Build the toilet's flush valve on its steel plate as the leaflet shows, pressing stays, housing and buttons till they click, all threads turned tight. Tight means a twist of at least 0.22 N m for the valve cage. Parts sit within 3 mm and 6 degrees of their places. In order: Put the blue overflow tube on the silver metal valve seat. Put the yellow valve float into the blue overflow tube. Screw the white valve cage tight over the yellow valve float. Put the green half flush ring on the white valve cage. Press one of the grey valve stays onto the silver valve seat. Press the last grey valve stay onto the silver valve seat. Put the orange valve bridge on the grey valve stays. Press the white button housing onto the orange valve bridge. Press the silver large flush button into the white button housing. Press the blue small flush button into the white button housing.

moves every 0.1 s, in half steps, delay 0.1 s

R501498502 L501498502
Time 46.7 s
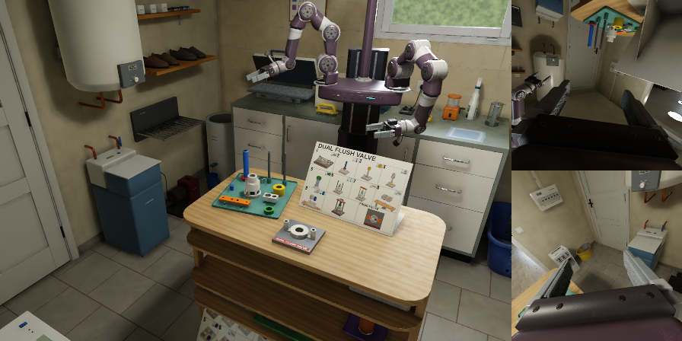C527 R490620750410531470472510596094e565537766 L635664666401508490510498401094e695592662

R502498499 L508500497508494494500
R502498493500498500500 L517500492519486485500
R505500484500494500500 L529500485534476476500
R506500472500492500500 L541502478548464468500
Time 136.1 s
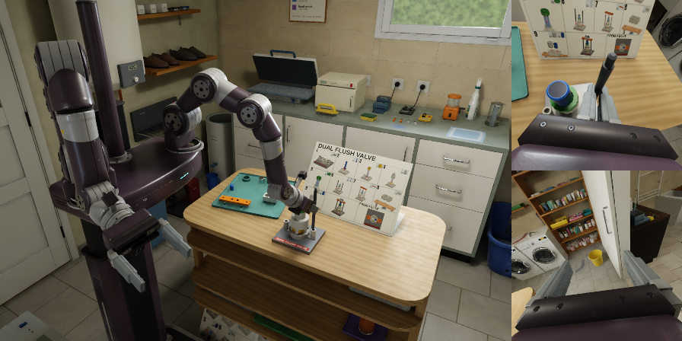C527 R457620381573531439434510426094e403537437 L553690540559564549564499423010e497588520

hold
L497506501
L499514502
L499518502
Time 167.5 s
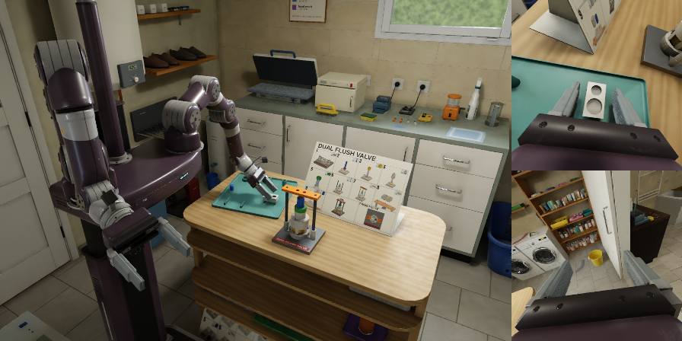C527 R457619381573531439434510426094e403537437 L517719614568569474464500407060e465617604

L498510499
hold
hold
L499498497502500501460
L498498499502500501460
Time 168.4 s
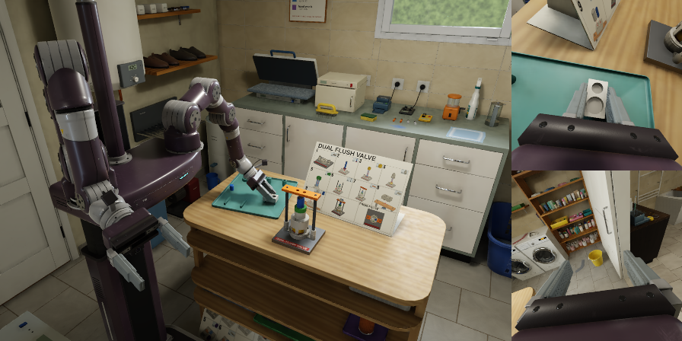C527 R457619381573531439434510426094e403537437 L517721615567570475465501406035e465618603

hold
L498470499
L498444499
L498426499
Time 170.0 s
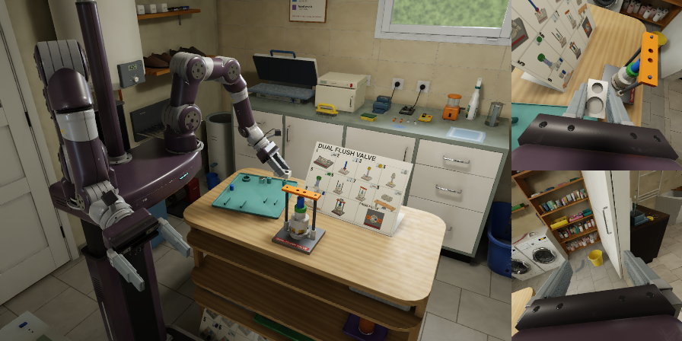C527 R457620381573531439434510426094e403537437 L529674584563572471458501409035e471571582

L536462400498510499500
L538462400499508497500
L537462402497508496500
L534464403497508496500
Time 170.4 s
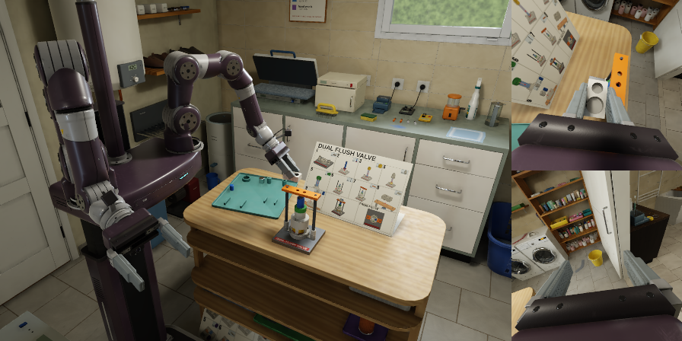C527 R457620381573531439434510426094e403537437 L537666563562571467452501412035e474564569

L533472411497508496500
L524498438
L511522470
L503522490
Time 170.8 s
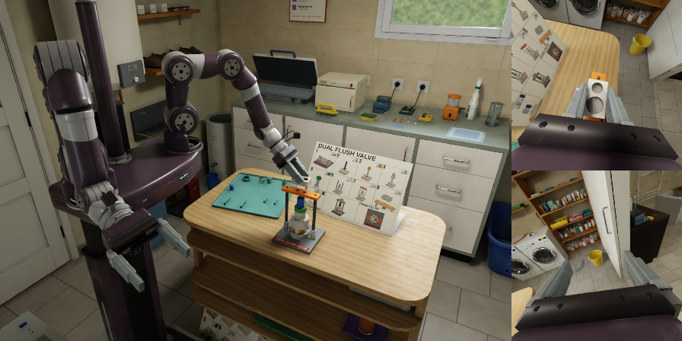C527 R457620381573531439434510426094e403537437 L543664547562570464449501414035e476562559

L499508497
hold
hold
hold
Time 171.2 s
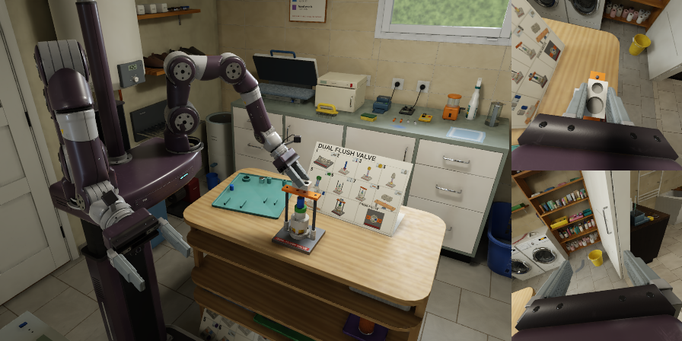C527 R457620381573531439434510426094e403537437 L543666547562570464449501414035e477564558

hold
L497504501
L496510503500502500500
L496516503
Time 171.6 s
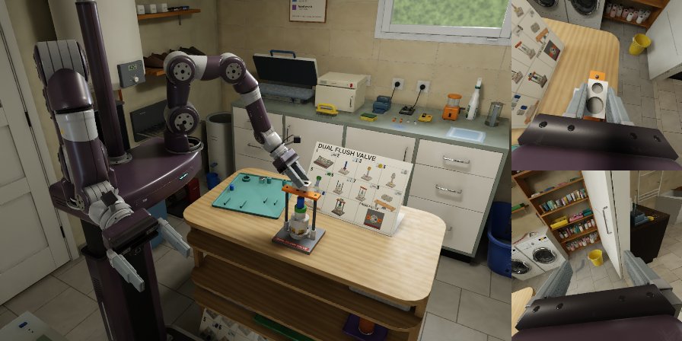C527 R457620381573531439434510426094e403537437 L543667547562570464449501414035e478565558

L497518501
L497512501
hold
hold
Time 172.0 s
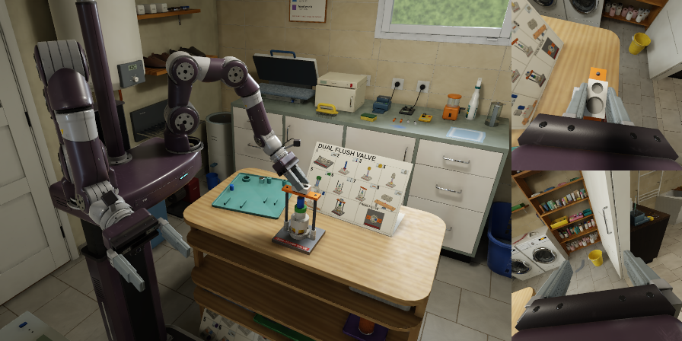C527 R457620381573531439434510426094e403537437 L543670547562570463448501415035e479568559

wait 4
L497498501
hold
hold
L499506502
L500512500
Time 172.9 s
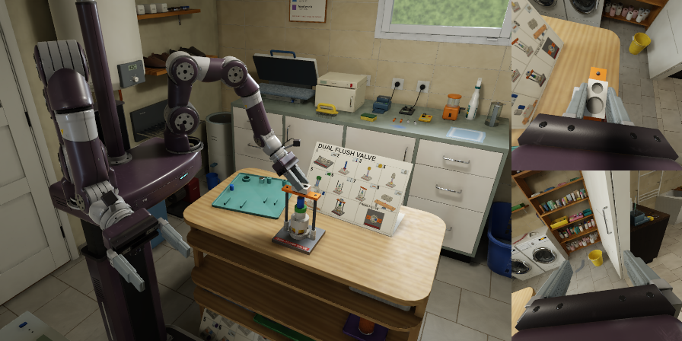C527 R457620381573531439434510426094e403537437 L543670547562570463448501415035e479568559

L500512500
L500518500
L500518500500500500500
hold
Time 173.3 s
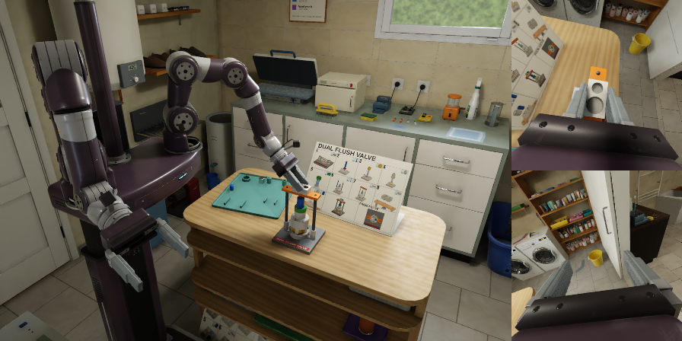C527 R456620381573531439434510426094e403537437 L543671547562569463448501415035e480569559

hold
L499504502
L496492503
L496490503
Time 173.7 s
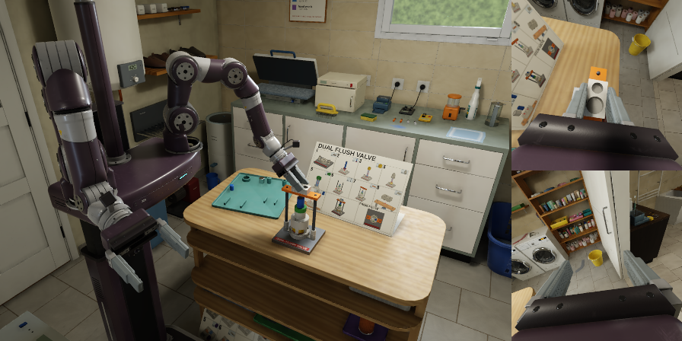C527 R456620381573531439434510426094e403537437 L543671547562569463448501415035e479569559

hold
hold
hold
hold
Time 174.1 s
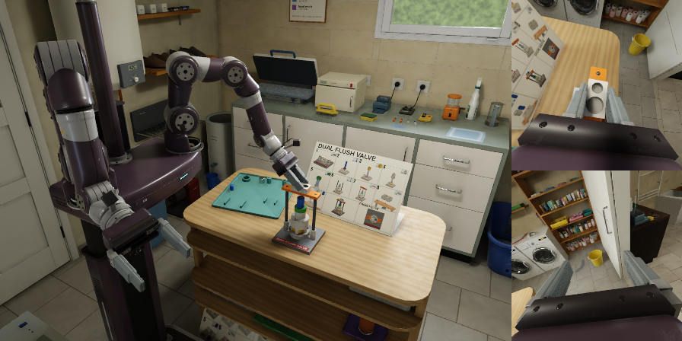C527 R457620381573531439434510426094e403537437 L543670547562569463448501415035e479568559

L497502501
L497506501500500500510
L496506503500500500509
hold
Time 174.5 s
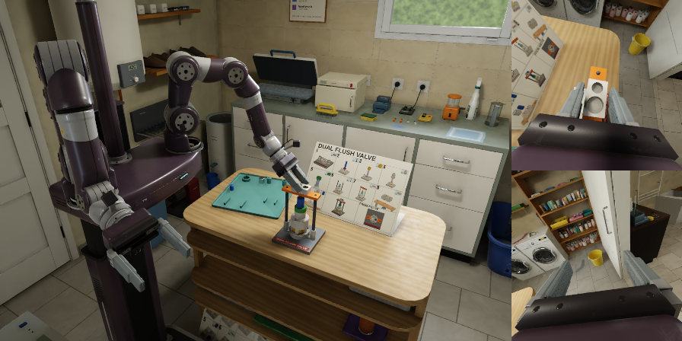C527 R457620381573531439434510426094e403537437 L543671547562569463448501414044e479569559

hold
hold
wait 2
L498466499
L498434504500498500508
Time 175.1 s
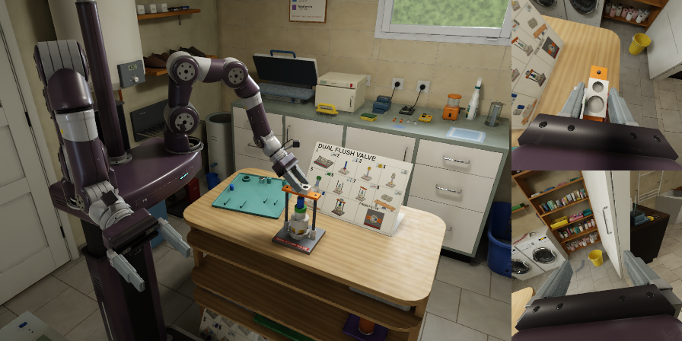C527 R457620381573531439434510426094e403537437 L543669548562569463448501414044e478567559

L492424521502494501500
L486438542502488501500
L478480567500480500500
L473522591500472500500
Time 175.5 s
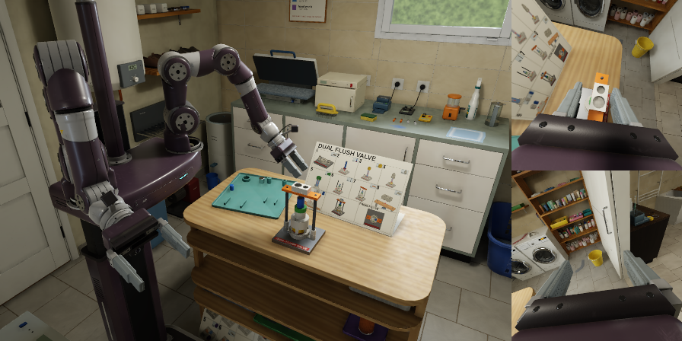C527 R456620381573531439434510426094e403537437 L540658556565570469456502410052e472557560

L470544601498468499500
L469548603498468499500
L468548605501468498500
L467546604503466499500
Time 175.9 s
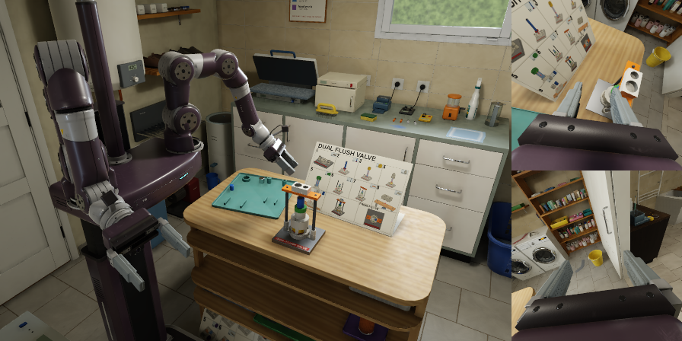C527 R457620381573531439434510426094e403537437 L534667577571569483476500403052e470565569

L466544601503466499500
L465546603500466500500
L467548604500468500500
L467548604503468499500
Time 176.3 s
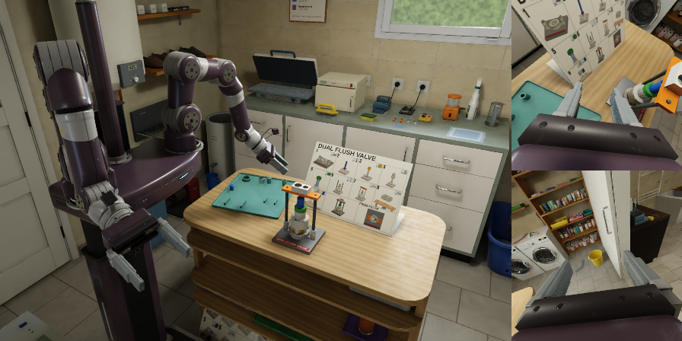C527 R457620381573531439434510426094e403537437 L528677598573568499499500400052e467574579

L465548603503470499500
L463548602503470499500
L463546602500470500500
L465546603500472500500
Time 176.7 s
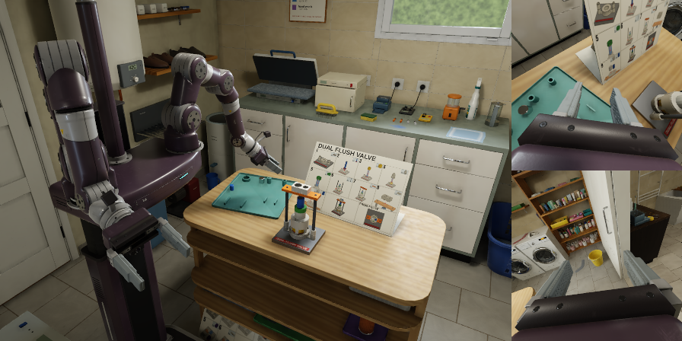C527 R457620381573531439434510426094e403537437 L521687620573567514519500402052e464585589

L463546602503474499500
L464546600503474499500
L464546600503474499500
L464546600502476501500
